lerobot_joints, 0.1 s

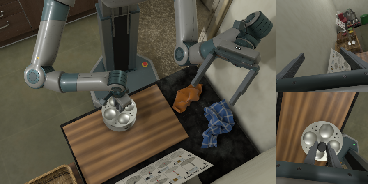R joints 43 35 -59 117 -124 106 136, 492 -172 158, 0 0 -100, -94 -35 0, 30. L joints 56 -13 19 111 42 -113 127, 705 78 600, 56 -77 -29, -81 -44 -40, 128. Torso joints 884. Camera 973 -290 1355, -40 17 -90, 31 95 4
{"right_j1.pos": 43.1, "right_j2.pos": 35.0, "right_j3.pos": -58.5, "right_j4.pos": 117.3, "right_j5.pos": -123.9, "right_j6.pos": 105.9, "right_j7.pos": 136.3, "right_grip.pos": 23, "left_j1.pos": 55.7, "left_j2.pos": -12.7, "left_j3.pos": 19.0, "left_j4.pos": 110.6, "left_j5.pos": 41.5, "left_j6.pos": -113.3, "left_j7.pos": 126.8, "left_grip.pos": 100, "t1.pos": 883.8}

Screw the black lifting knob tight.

{"right_j1.pos": 42.1, "right_j2.pos": 34.8, "right_j3.pos": -58.3, "right_j4.pos": 116.6, "right_j5.pos": -124.9, "right_j6.pos": 105.4, "right_j7.pos": 138.5, "right_grip.pos": 1, "left_j1.pos": 55.7, "left_j2.pos": -12.7, "left_j3.pos": 19.0, "left_j4.pos": 110.3, "left_j5.pos": 41.5, "left_j6.pos": -113.2, "left_j7.pos": 126.8, "left_grip.pos": 100, "t1.pos": 883.1}
